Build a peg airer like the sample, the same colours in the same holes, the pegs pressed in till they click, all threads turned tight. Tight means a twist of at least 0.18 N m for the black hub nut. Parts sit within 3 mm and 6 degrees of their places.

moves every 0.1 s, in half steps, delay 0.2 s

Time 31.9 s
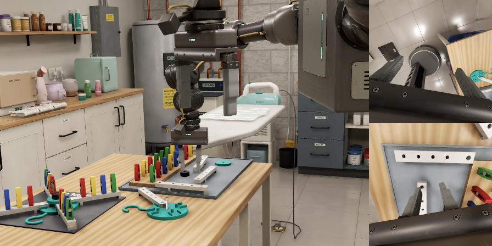C510 R505604625500600500401500515038e529504669 L511532456500600500441500581110e539447403

R541506549500524500500
R524504530500514500500
R507502509500506500500
R500500500
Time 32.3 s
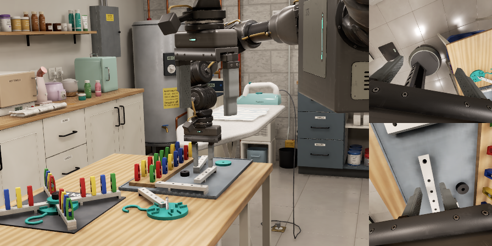C510 R515605637500600500406500535038e543504679 L511532456500600500441500581110e539447403

hold
R500502500
R500518500
R500532500500502500500
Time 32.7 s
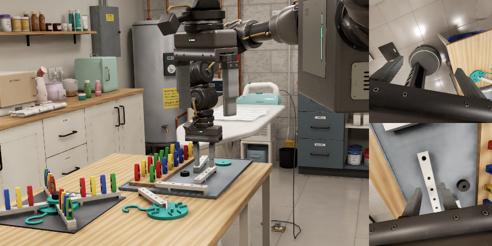C510 R515605637500600500407500536038e545504680 L511532456500600500441500581110e539447403

R500538500
R500534500
R500526500
R500520500
